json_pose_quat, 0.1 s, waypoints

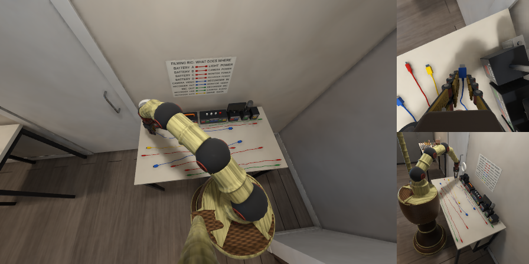R 614 499 85, 4 9 -100, 94 -34 1, 20. Base. Head -6 61. Camera 45 192 1050, 48 -6 -88, -11 -99 1
{"arm": {"position": [0.614, 0.499, 0.085], "rotation": [0.024, -0.817, -0.574, -0.040], "gripper": 0.020}, "base": [0.000, 0.000, 0.000], "head": [-0.109, 1.065]}

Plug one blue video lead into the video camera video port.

{"arm": {"position": [0.613, 0.477, 0.087], "rotation": [0.019, -0.876, -0.480, -0.043], "gripper": 0.000}, "head": [-0.120, 1.065]}
